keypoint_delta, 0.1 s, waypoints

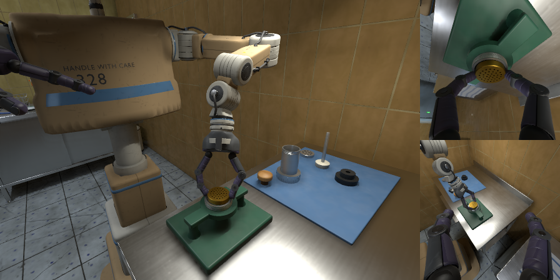R -233 44 308, 87 50 -2, -2 -1 -100, 126, tips 0 -74 146, 0 74 147. L 7 308 409, -10 90 -42, 97 0 -22, 50, tips 0 34 146, 0 -32 146. Base. Camera 414, -2 38 92, 100 4 0

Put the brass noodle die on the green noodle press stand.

R500500500 L500501500517500497483501505t500510500i500489501
